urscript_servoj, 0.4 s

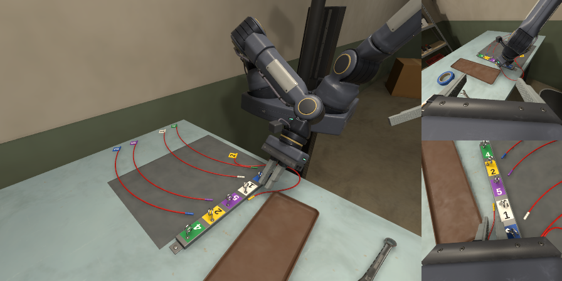R joints -29 80 25 65 92 -64 105, 570 149 40, 55 -16 -82, -28 -96 0, 14. L joints 49 20 -1 96 52 77 35, 439 389 238, 55 -72 -43, -84 -49 -25, 110. Torso joints 519. Camera 1008 333 447, -65 -57 -51, -65 76 -2
servoj([-0.4998, 1.3967, 0.4352, 1.1414, 1.6141, -1.1223, 1.8297]) # right
rq_move(223) # right
servoj([0.8503, 0.3426, -0.0229, 1.6763, 0.9025, 1.3378, 0.6165]) # left
rq_move(0) # left
set_torso([0.519])

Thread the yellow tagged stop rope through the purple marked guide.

servoj([-0.4879, 1.4377, 0.4164, 1.1289, 1.5853, -1.0838, 1.8405]) # right
